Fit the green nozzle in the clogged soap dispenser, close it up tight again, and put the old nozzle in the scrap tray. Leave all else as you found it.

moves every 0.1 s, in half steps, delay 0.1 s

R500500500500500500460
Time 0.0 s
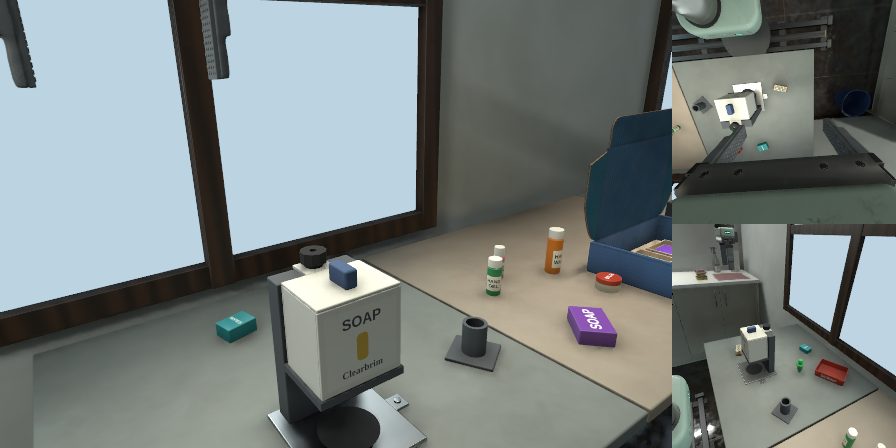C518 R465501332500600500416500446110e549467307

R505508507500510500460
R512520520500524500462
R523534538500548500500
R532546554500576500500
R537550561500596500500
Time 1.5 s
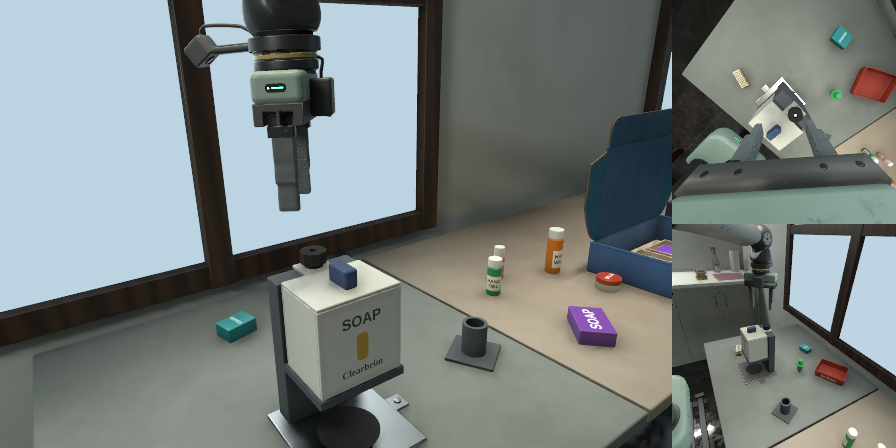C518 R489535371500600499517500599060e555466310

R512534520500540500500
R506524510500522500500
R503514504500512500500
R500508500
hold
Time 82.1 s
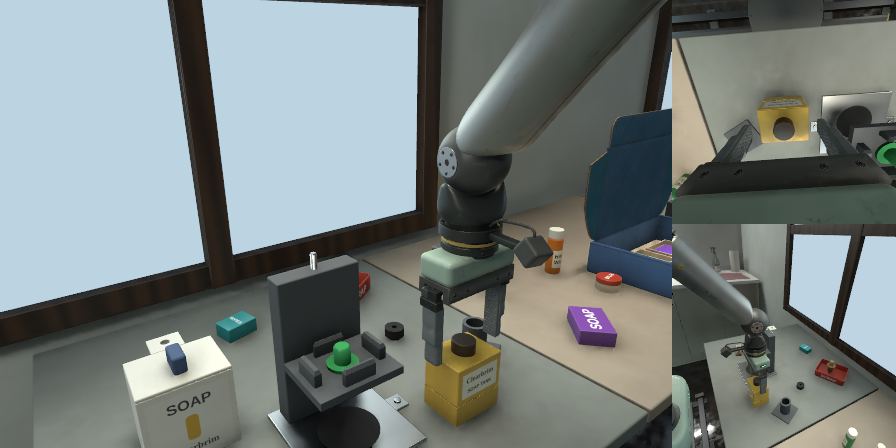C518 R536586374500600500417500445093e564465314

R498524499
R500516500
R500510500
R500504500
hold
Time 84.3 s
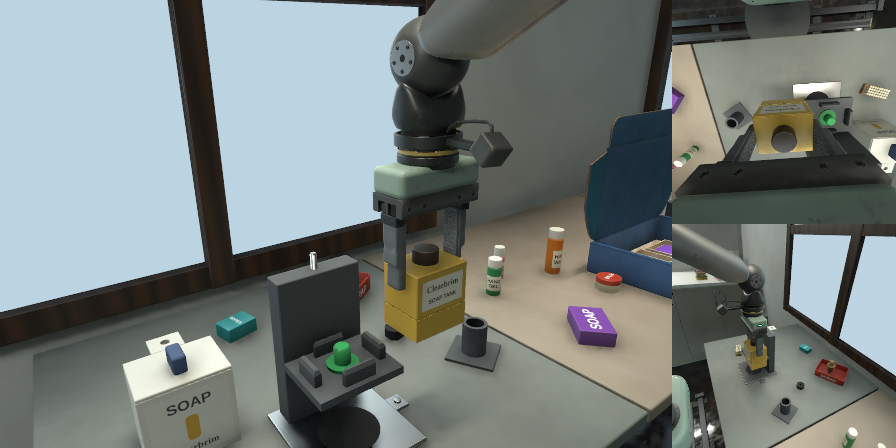C518 R520556369500600500417500445074e571464302

R408480472
R419500476
R439516483
R465524490
R485524494
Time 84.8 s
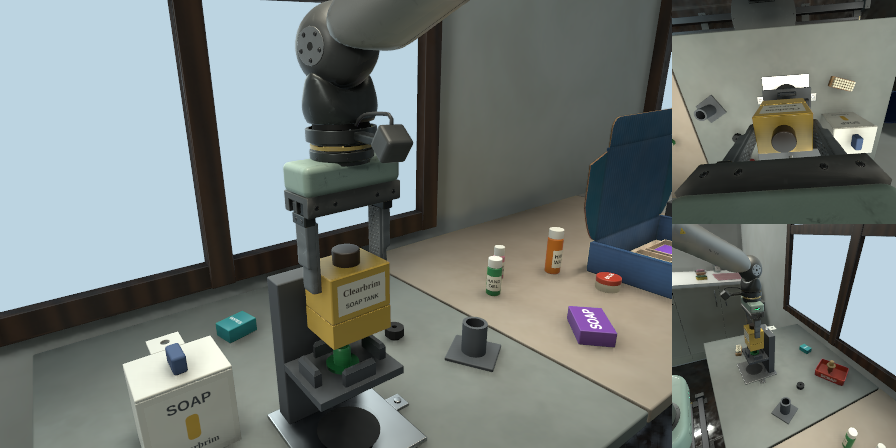C518 R499556363500600500417500445074e563465308

R498516499
R499510502
hold
hold
hold
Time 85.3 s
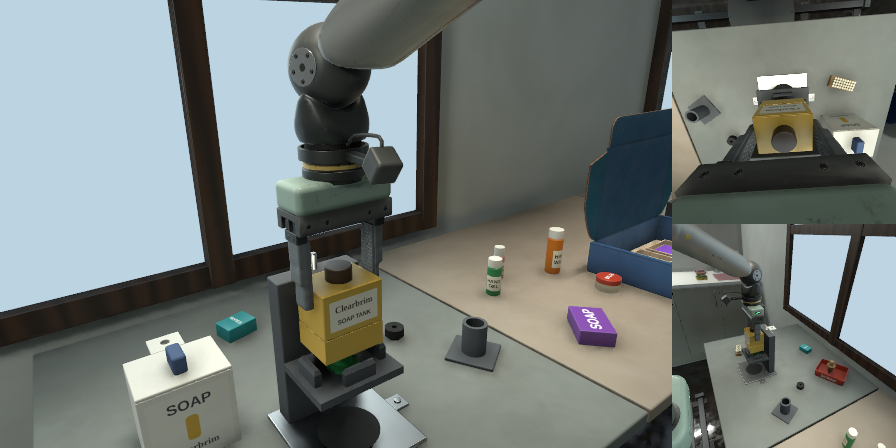C518 R498558363500600500417500445074e562465309

R502506501
R502516501500498500500
R500518500
R500514500
R500512500
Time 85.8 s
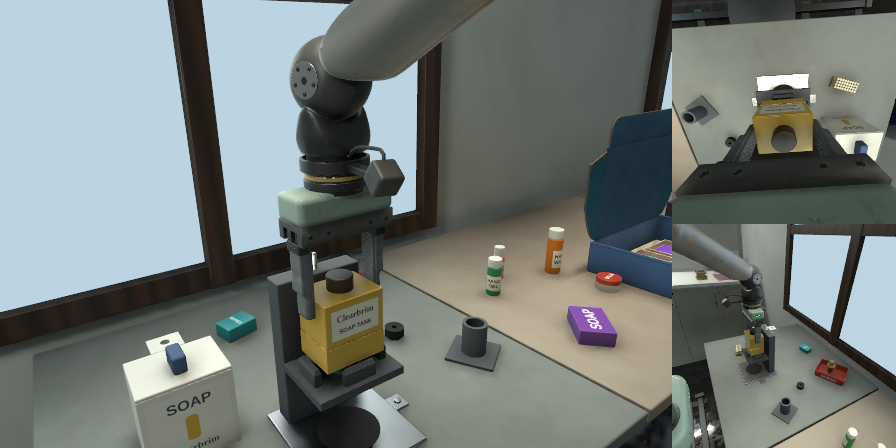C518 R499562363500600500417500444074e561465310

R500512500
R500514500
R500514500
R500514500
R500512500
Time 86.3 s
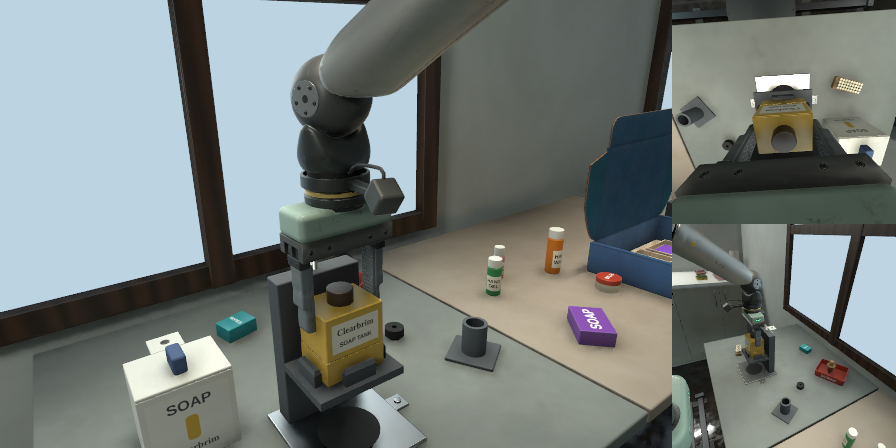C518 R499565363500600500417500444074e560465311

R500518500
R500522500
R500524500
R500530500
R500532500
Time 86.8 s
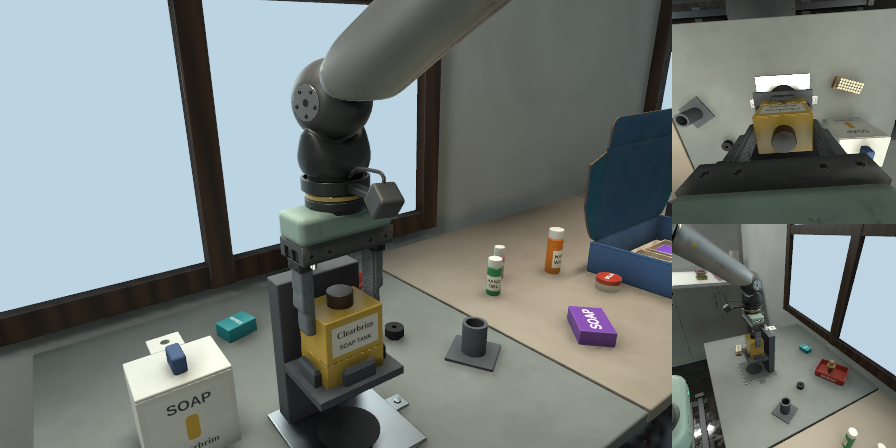C518 R498566363500600500417500444074e559465311

R500534500
hold
hold
R500526500
R500516500
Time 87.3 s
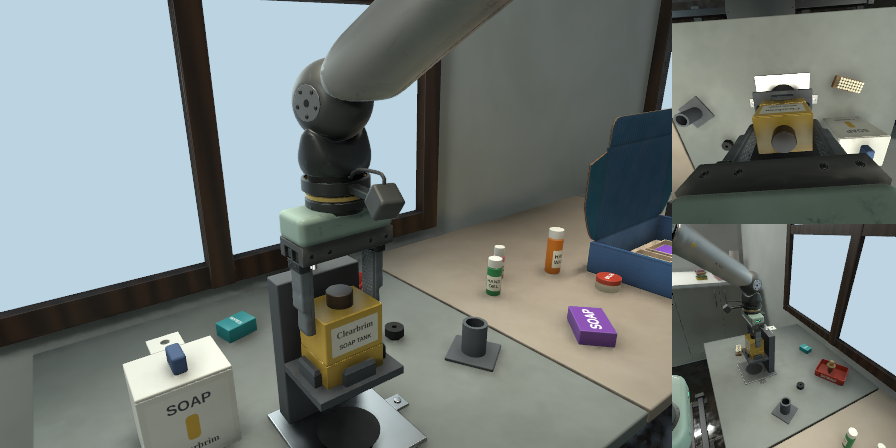C518 R498566363499600501417500444074e560466311

R500508500
R500500500
R501498498
hold
hold
R500498500498500499519
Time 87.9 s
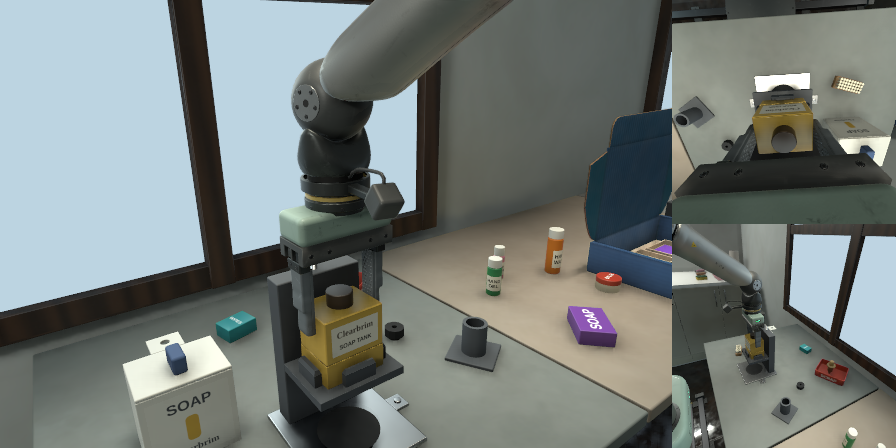C518 R498566363500600500417500444074e560466311

hold
hold
hold
R500490500
R500468500
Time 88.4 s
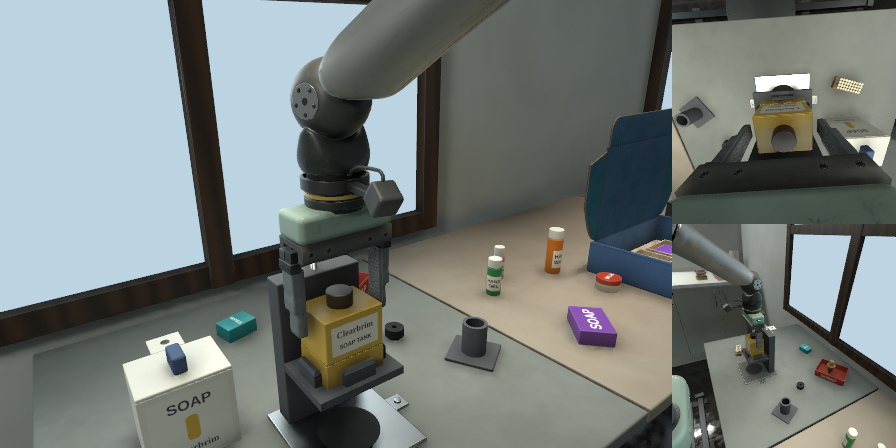C518 R498565363500600500417500444093e560465311

R496442498500500500460
R489418499500500500460
R467416498500500500460
R437434498500500500483
R413464496
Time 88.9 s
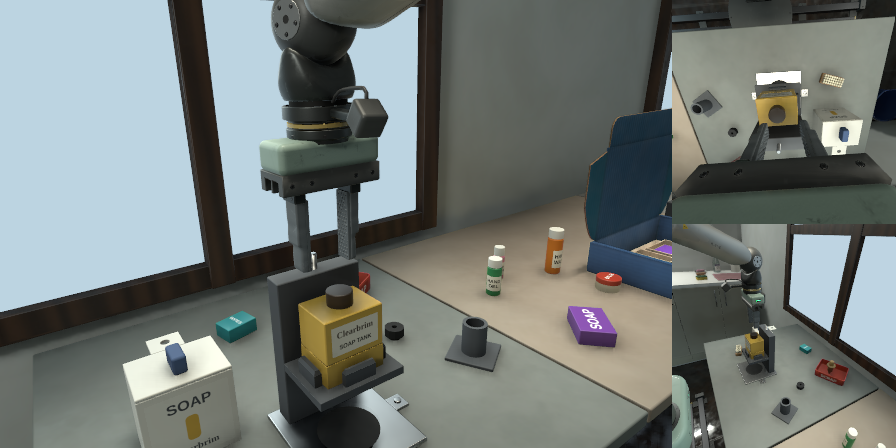C518 R491546363500600500417500444036e561465309

R400494495
R395516495
R395528495
R403540495
R412556495
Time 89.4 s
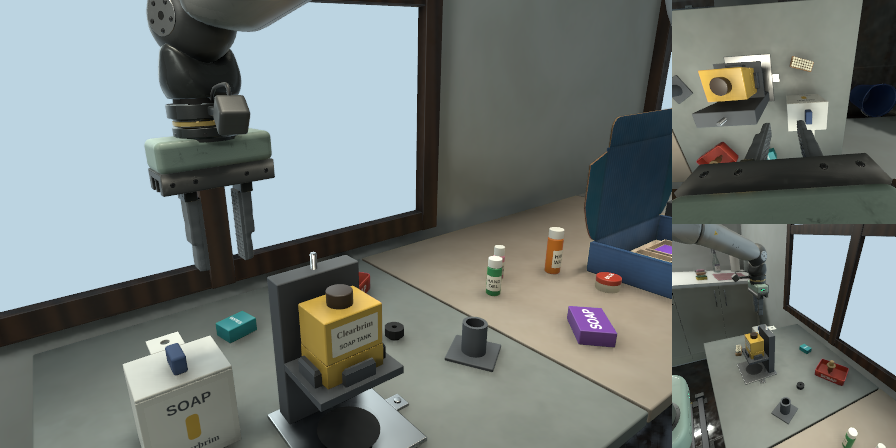C518 R466548362500600500417500444036e546470319

R431568497502502501500
R455572498
R475560500
R491542500
R498526499
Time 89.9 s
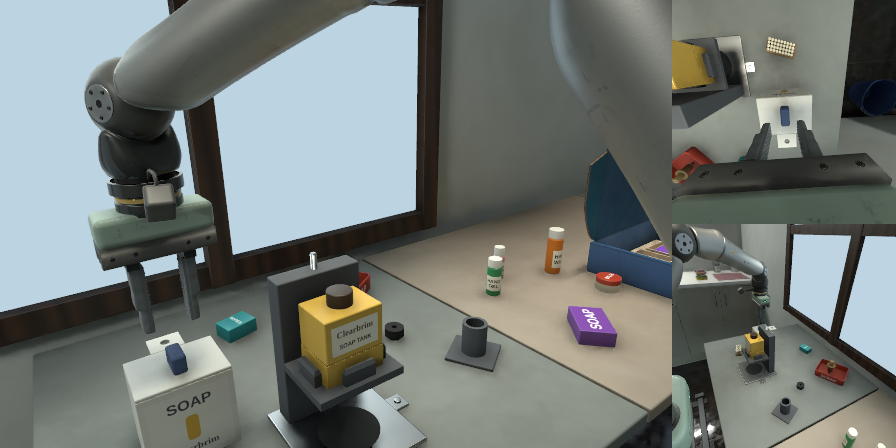C518 R452565361500600500417500445036e531478326

R500516500
R500508500
R500502500
R500500500
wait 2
R500516500
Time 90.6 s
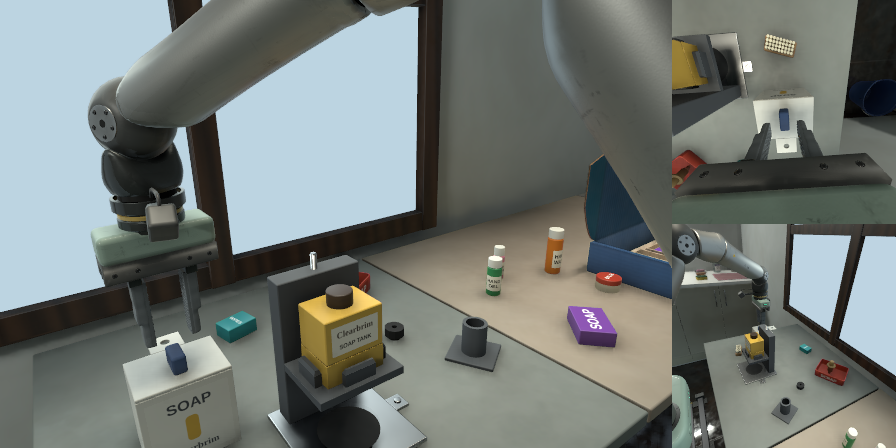C518 R452568361500600500417500445036e530479326

R497532501
R497536501
R500530500
R500522500
R500514500
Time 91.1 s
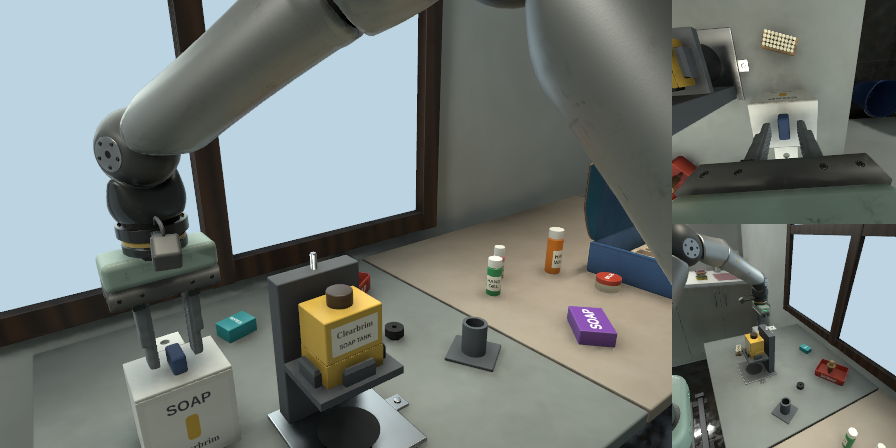C518 R452576361500600500417500445036e528480327

R500506500
R500502500
R500500500500500500473
hold
hold
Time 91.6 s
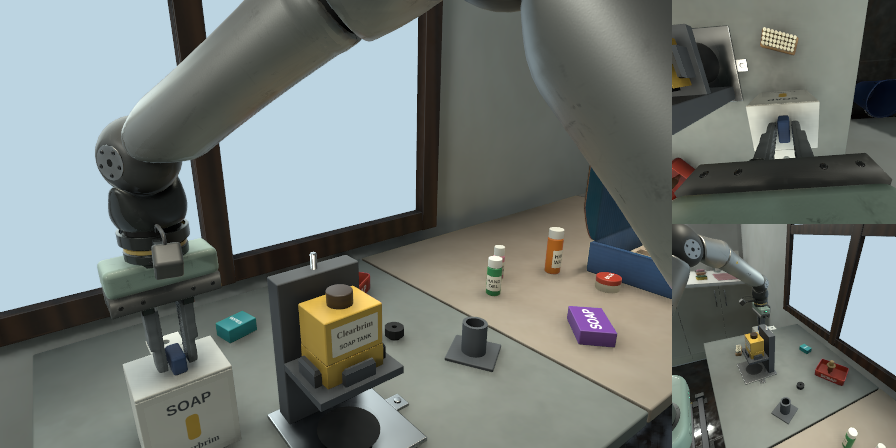C518 R452577361500600500417500445015e527481328

hold
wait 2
R500488500
R501474498
R502452496
R507434492
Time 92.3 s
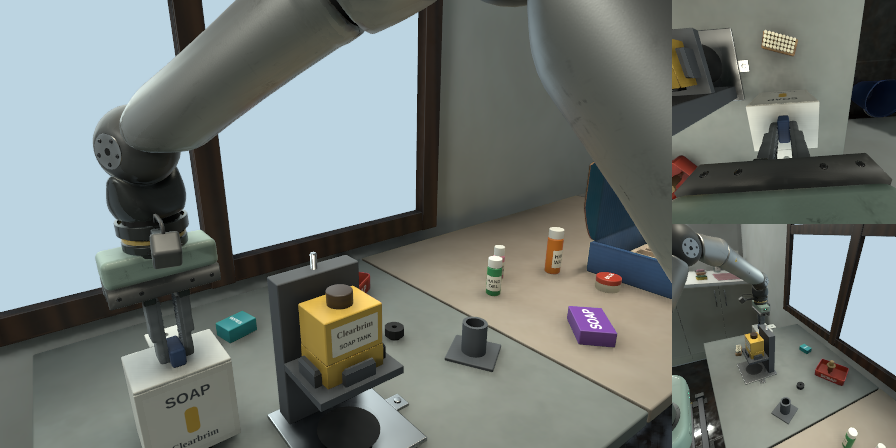C518 R452573361500600500417500445015e528480327

R515418481
R525410470
R535414457
R545426447
R551436439
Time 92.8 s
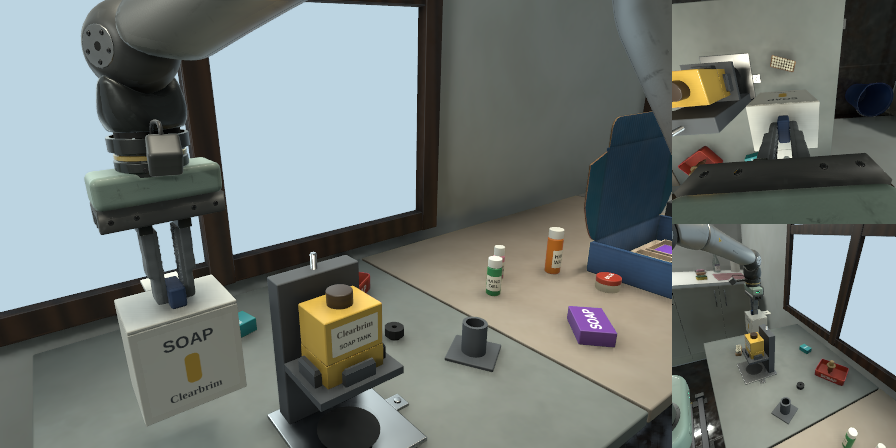C518 R458551353500600500417500445015e538473320

R559442439
R565442447
R572438464
R575436493
R574436520498500499500
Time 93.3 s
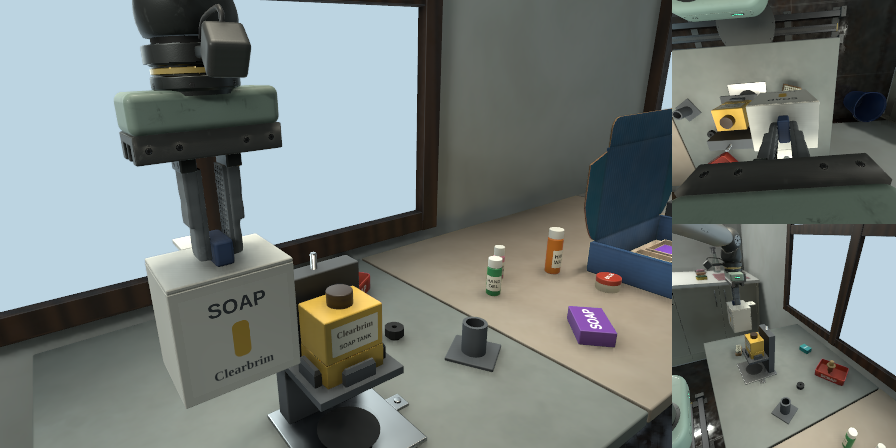C518 R476534340500600500417500445015e557465306

R567440544
R561446563
R558460573
R554476573
R544502558
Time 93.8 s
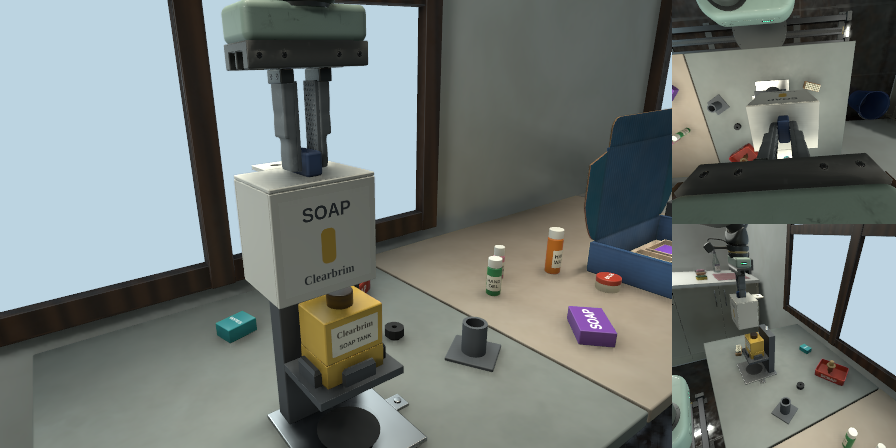C518 R495520356500600499417499445015e568464302

R531526540
R516532520
R507526508
R500518500
R498512499
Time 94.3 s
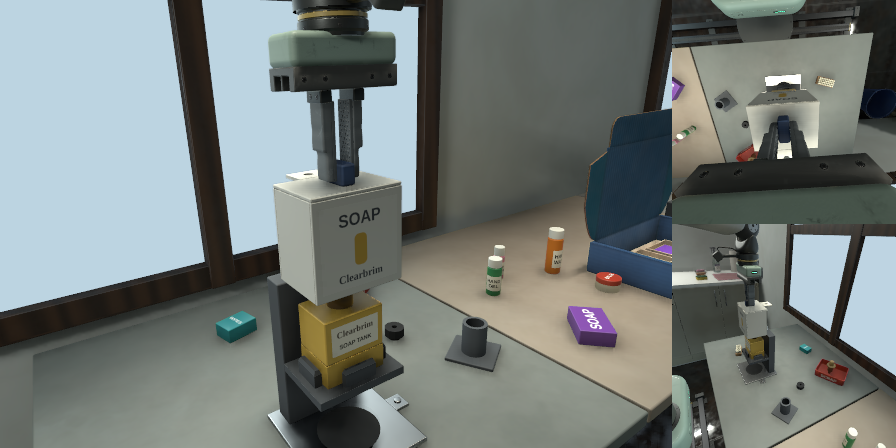C518 R500527362500600500417500445015e568464303

hold
R500500500
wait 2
R500514500
R499534502500498500500
R499556502
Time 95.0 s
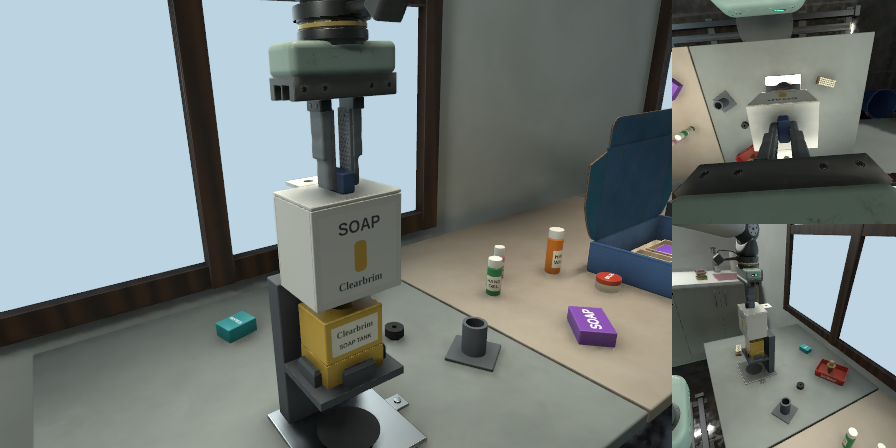C518 R500530362500600500417500444015e568464303

R500572500
R501570498
R500556500
R500538500
R500526500
